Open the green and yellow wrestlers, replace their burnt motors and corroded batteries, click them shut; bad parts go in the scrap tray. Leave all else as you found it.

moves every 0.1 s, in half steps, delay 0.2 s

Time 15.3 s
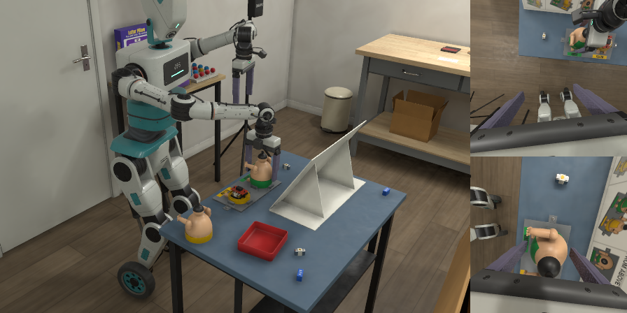C528 R532734653500600500579500438112e458658642 L513676711500600500459500409128e517622785

hold
R500498500500500500468
hold
hold
R500500500
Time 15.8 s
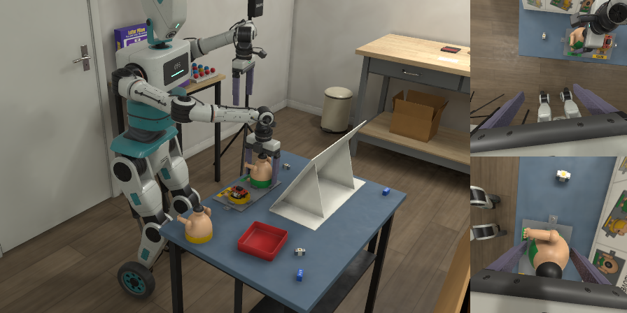C528 R532737653500600500579500438112e458660643 L513676711500600500459500409128e517622785

hold
hold
R500500500500500498500
R500502500494500493500
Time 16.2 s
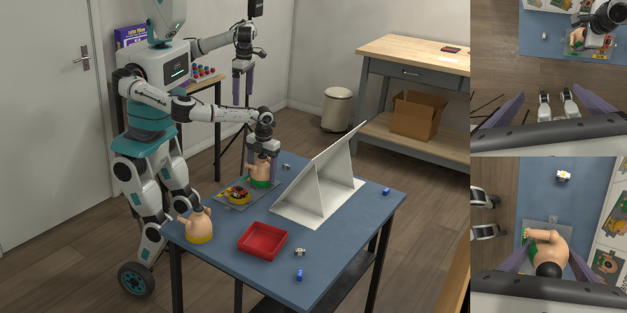C528 R532737653500600500579500438091e458660643 L513676711500600500459500409128e517622785

R500504500489500488500
R500506498489500486500e478492474
R500508500491500488500
R500510500492500492500
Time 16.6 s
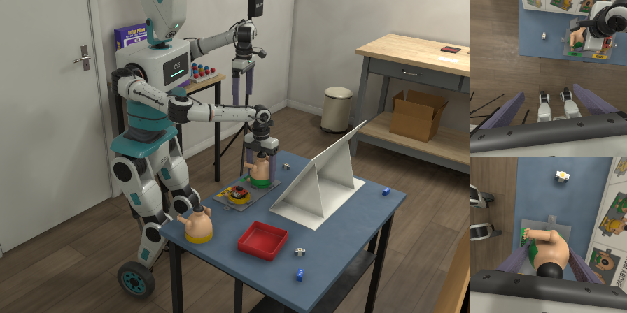C528 R532736653506600495579492439091e456660640 L513676711500600500459500409128e517622785

R500512498498500498500
R500508498508500510500
R500504498515502519500
R500498500511500514500
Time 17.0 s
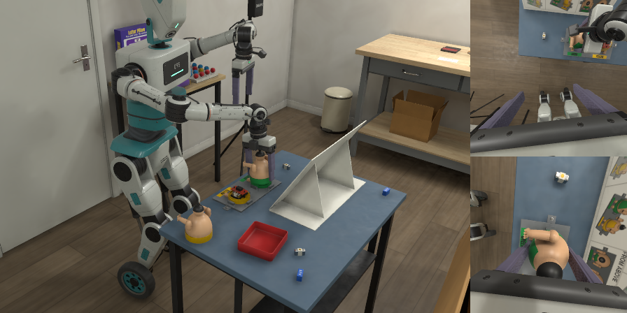C528 R532736653508599493578489439091e454658638 L513676711500600500459500409128e517622785

hold
R500498500500500500500
hold
hold
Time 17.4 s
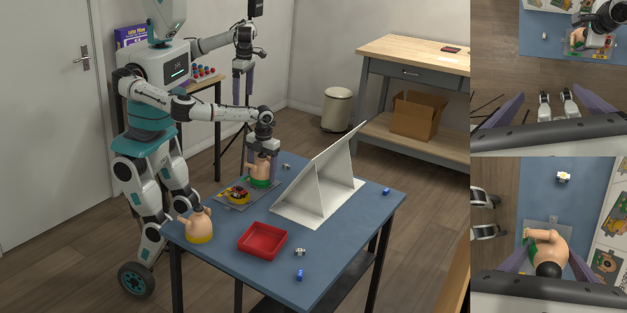C528 R532736653500600500579500439091e458659642 L513676711500600500459500409128e517622785

R500486502
R498470500
R492450492
R479440480
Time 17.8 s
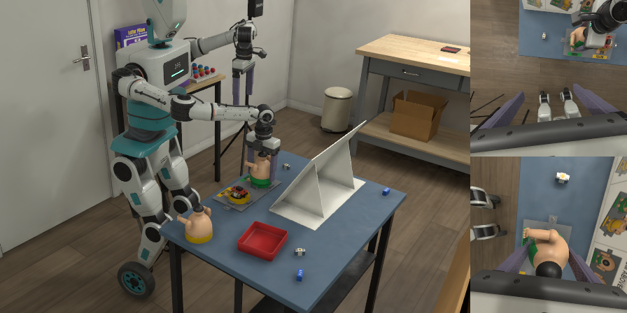C528 R532734653500600500579500438091e458659642 L513676711500600500459500409128e517622785

R456454459e458472452
R437480438e439482438
R427496430e431492438
R425500431
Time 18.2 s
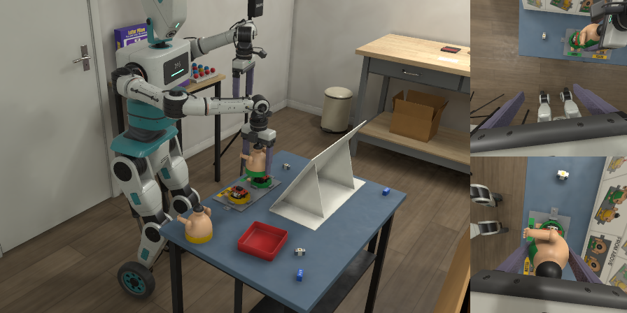C528 R525723646501600499579499438091e453653636 L514676711500600500459500409128e517622785

R427498432
R427502432
R427506430
R427508430
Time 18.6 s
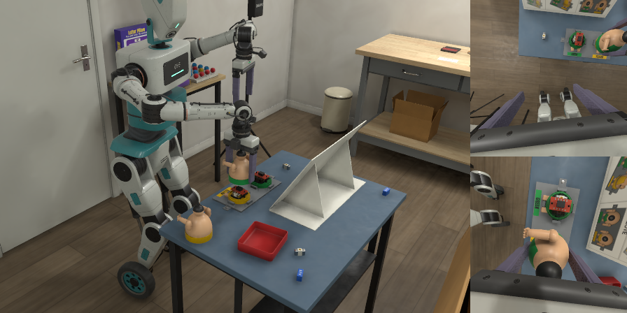C528 R509723631501600500579499438091e436652622 L513676711500600500459500409128e517622785

R427512432e431498475
R429518432
R432528435
R437542440
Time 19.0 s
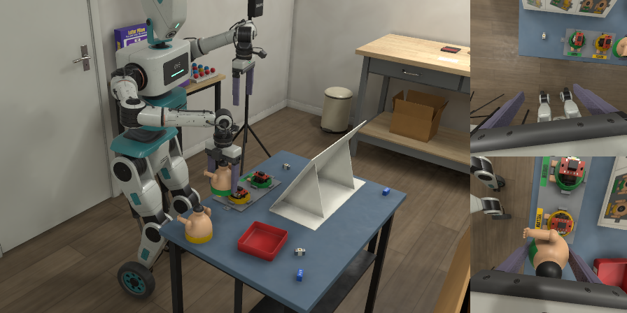C528 R493726615500600500579500438091e419653615 L513676711500600500459500409128e517622785

R453558457
R474564475
R489550488
R497530497
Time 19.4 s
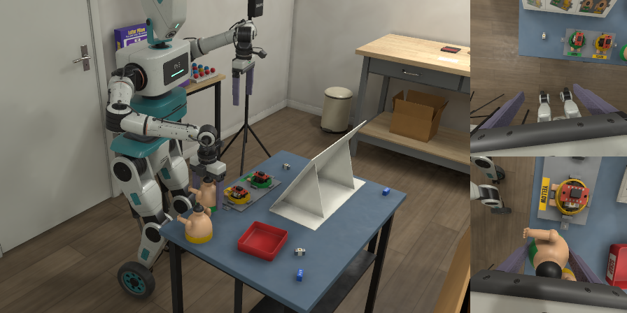C528 R481737604500600500579500438091e408656612 L513676711500600500459500409128e517622785

R500512500
hold
hold
R500500500500500500521
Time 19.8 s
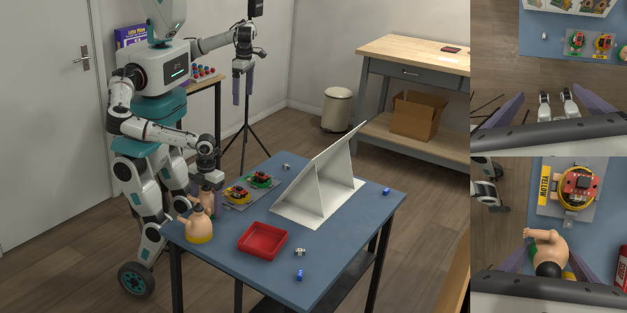C528 R480742603500600500579500438091e407659613 L513676711500600500459500409128e517622785

hold
hold
hold
hold
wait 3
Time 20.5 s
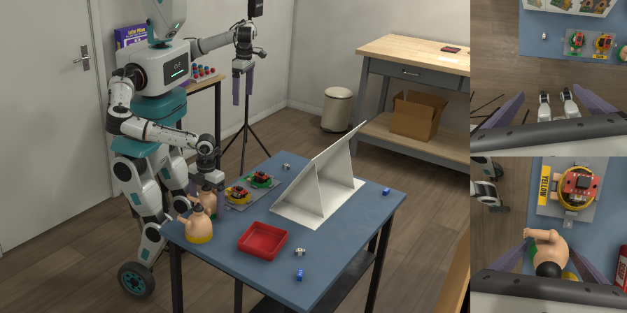C528 R480742603500600500579500438112e407659613 L513676711500600500459500409128e517622785

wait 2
R500474500 L503498524500494500500
R500446502e493476497 L507494550500486500500
R504422516500502500500 L511490575500478500500
R505412532500506500500 L512488592500472500500
R512430561500508500500 L514488597500470500500
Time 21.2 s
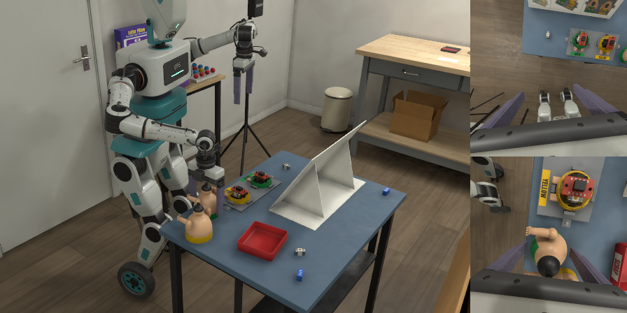C528 R480737603500600500579500438112e406656612 L514675716500600500463500407128e518622790

R516456589500508502500 L514488599500470502500
R516470601500508502500 L514488599502470502500e486502593
R511474604500508500460 L514488599502470500500e479502591
R505472603502508500460 L514488599502470500500e477510589
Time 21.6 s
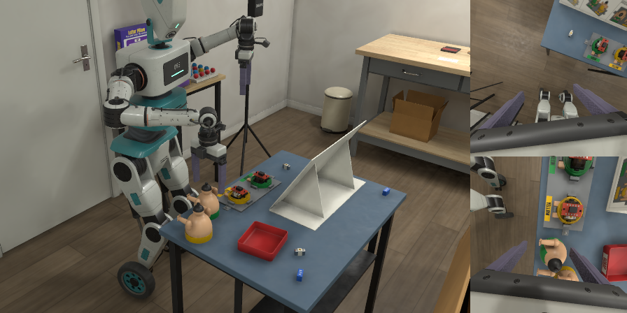C528 R482721616500600499575499434112e407652612 L517673737500600499485499401128e518623811

R499472605502510502460 L514490599500472502500e472516586
R493474604502510502500 L514490599500472502500
R486474604502508500472e528480508 L513488595502472502500
R482472602502508500500e531478509 L511490575502476500500
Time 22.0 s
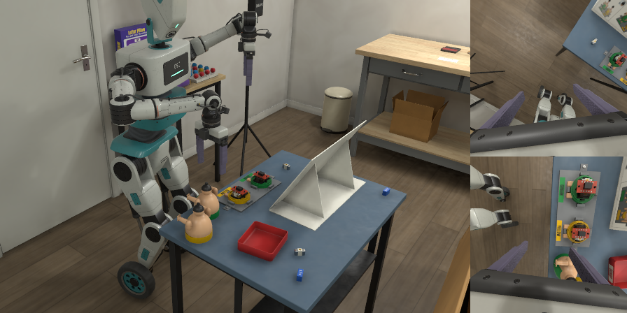C528 R483715639500600499571499429097e413650613 L520670760500600499508499400128e512625831

R476472602500508502500 L508494554502484500500
R471472599500508502500 L504496528502492500500
R464474596502510502500 L502498508
R458474596502510500500
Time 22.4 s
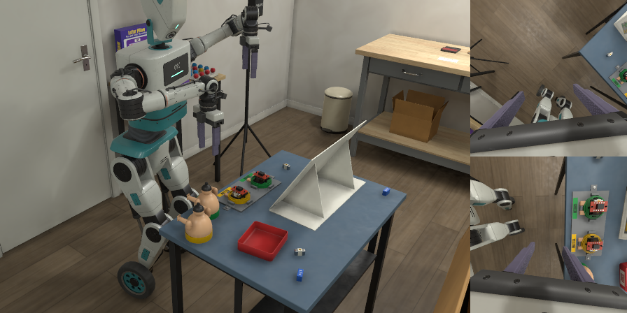C528 R479709662500600499566499425069e420646616 L522668777500600499526499403128e505630844

R455474592502508500500
R463480574502506502500
R473486551502506502500
R486492528
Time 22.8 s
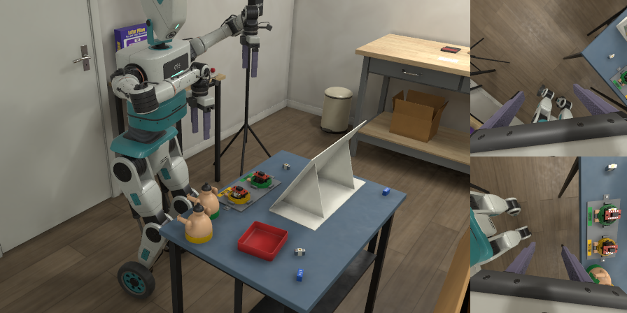C528 R470703683501600499561499421069e430641620 L522668778500600500527500404128e505630845

R496498509
hold
hold
hold
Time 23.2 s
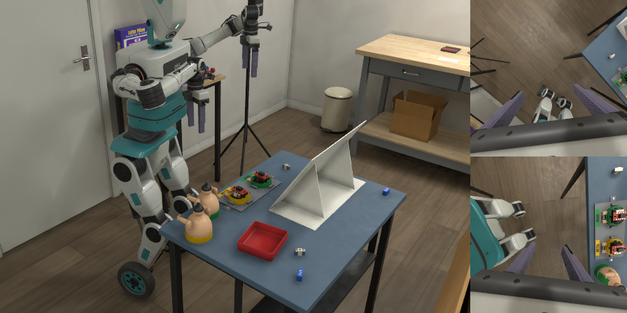C528 R466701690500600499559499419069e434639623 L522668778500600500527500404128e505630845

B500500495
B500500485
B500500474
R500500498 L500500498 B500500465
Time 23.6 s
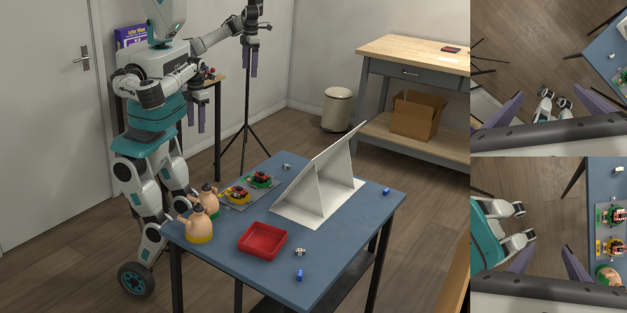C528 R466701690500600500558500419069e433639622 L522668777500600500526500403128e506630844

L500500498 B500500456
B500500447
L500500498 B500500440
R498500498 B500500434
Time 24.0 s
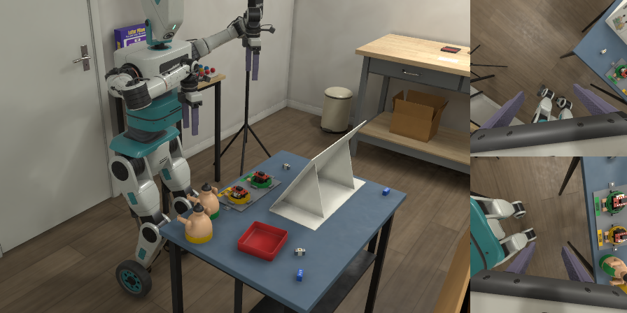C528 R459701684500600500549500413069e420639621 L525668765500600500516500401128e515630834

B500500429
B500500425
B500500423
B500500422
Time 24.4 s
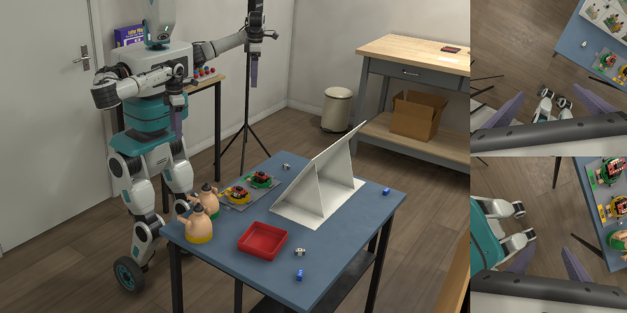C528 R445701676500600500531500405069e393639621 L525668742500600500496500400128e530630811

B500500423
B500500426
B500500429
L500500500 B500500434
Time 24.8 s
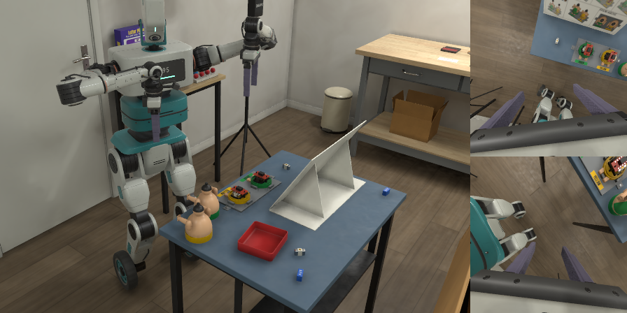C528 R426701669500600500507500400069e363639629 L520668714500600500472500404128e541630780

B500500440
B500500447
B500500455
R502500500 B500500465
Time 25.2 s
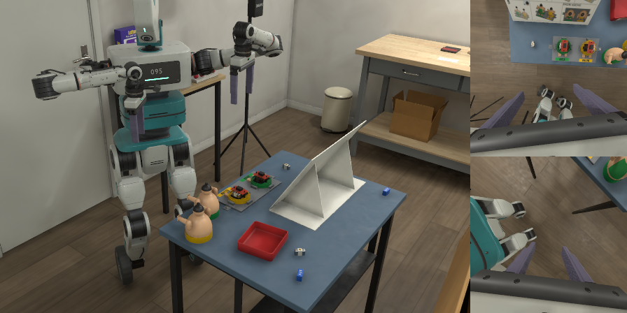C528 R409701668500600500486500401069e339639641 L510668692500600500453500412128e545630752

L502500502 B500500475
B500500485
R502500502 L502500502 B501500494
B507500499
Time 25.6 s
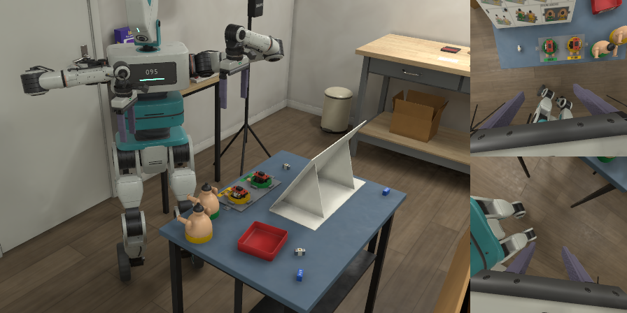C528 R400701668500600500475500403069e327639650 L503668681500600500443500418128e544630737

B517500501
B529500500
B540500500
B549500500
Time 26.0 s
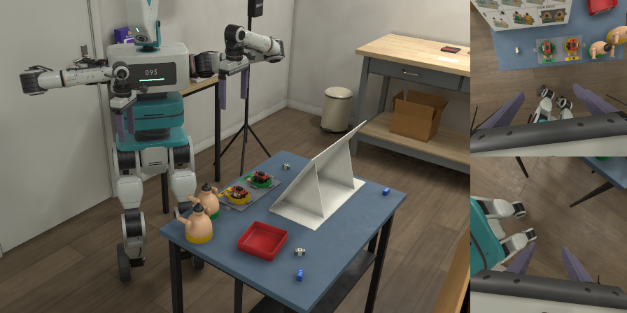C528 R400701666500600500474500403069e328639648 L504668678500600499442500418128e545630733

B556500500
B560500499
B563500499
B564500500
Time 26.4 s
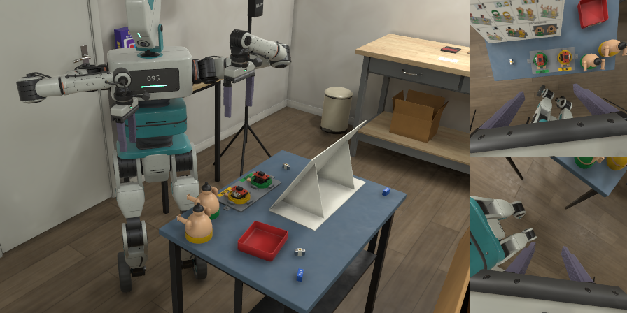C528 R406701645500600500474500403069e333639627 L509668657500600499442500418128e550630712

B562500500
B558500500
B552500500
B544500500
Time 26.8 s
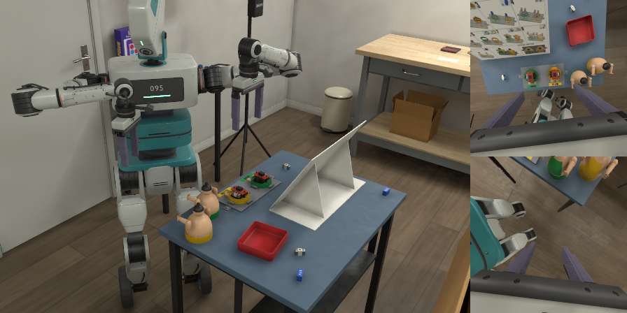C528 R413701618500600500474500403069e340639600 L516668629500600500442500419128e557630685

B535500500
L498498502500500500500 B525500500
B513500500
B504500501
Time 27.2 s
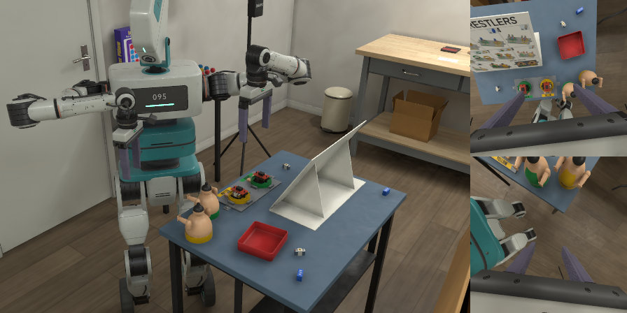C528 R418701598500600500474500403069e345639580 L521668609500600500442500419128e562630665

B500500507
B500500515
B502500524
L502502502 B503500532
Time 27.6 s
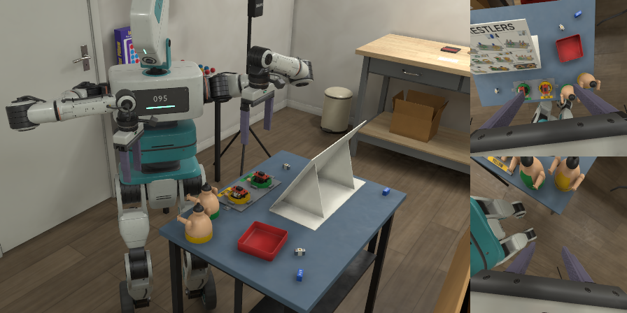C528 R419701595500600500475500403069e347639576 L522668607500600500443500418128e563630662

B504500540
B504500547
R502500500 B505500554
B505500560
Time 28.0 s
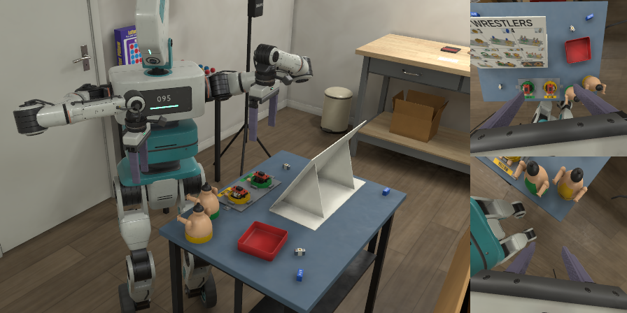C528 R427701593500600500484500401069e357639568 L529668615500600500451500413128e564630675

B505500565
L500500502 B506501570
B506501574
B506500576
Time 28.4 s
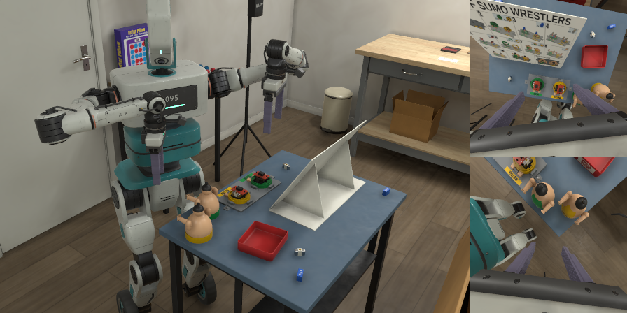C528 R443701592500600500503500400069e378639554 L539668633500600500467500405128e563630697

B506500578
B506501580
B506501580
B507500579
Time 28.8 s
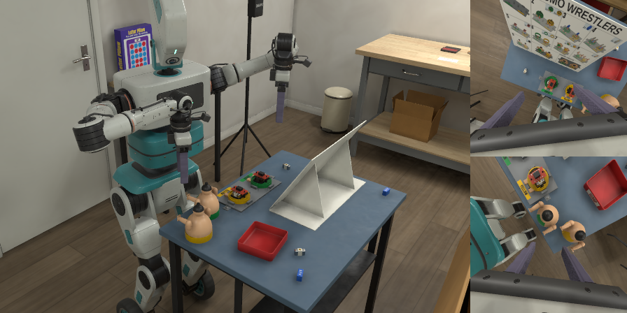C528 R463701595500600500526500403069e409639543 L547668657500600500491500400128e555631726

B507500578
B506500575
B505501572
B505501568
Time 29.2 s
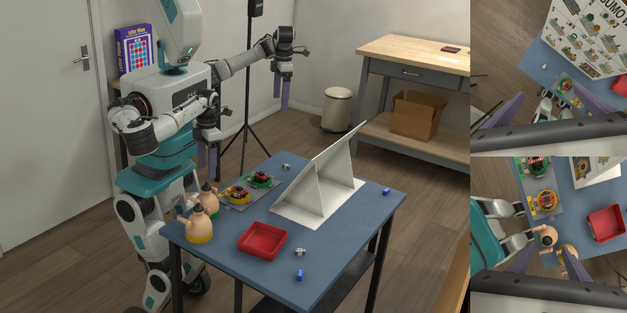C528 R483701603500600500549500413069e444639540 L549668684500600500515500401128e540631753

B505500563
B505500556
B504500550
B503500544
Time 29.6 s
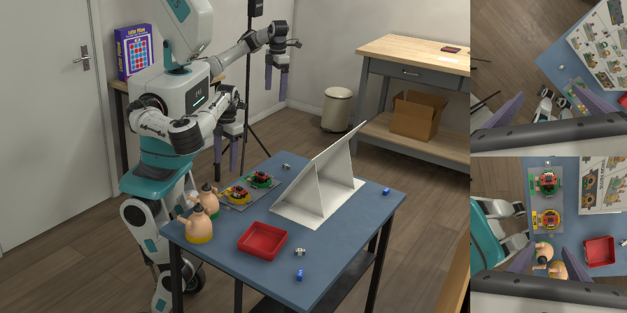C528 R498701614500600500566500425069e473639544 L545668707500600500536500407128e522631772

B503500536
L500498498 B503500528
R500500498 L502500498 B502500520
B501500512
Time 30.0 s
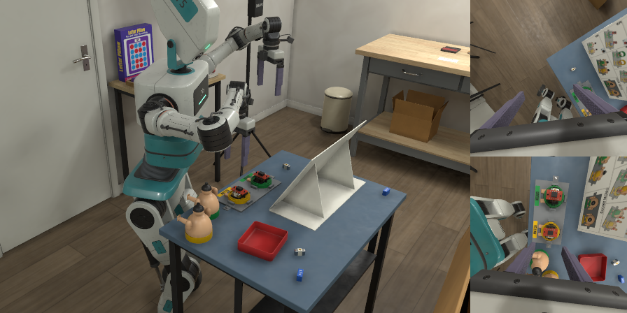C528 R506701623500600500576500435069e491639549 L540668721500600500549500413128e508631782

L500500498
hold
hold
hold
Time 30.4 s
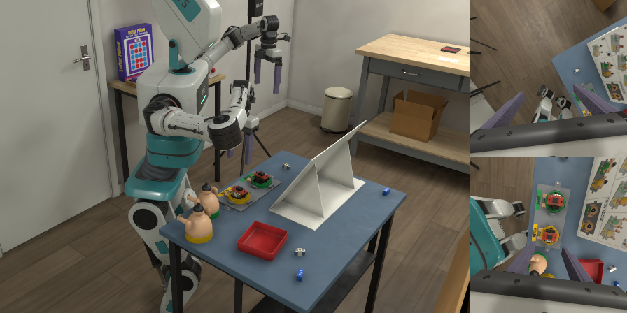C528 R509701625500600500579500438069e496639551 L538668725500600500552500415128e504630785

R500500500
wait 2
R500518500
R502540500
R504562499
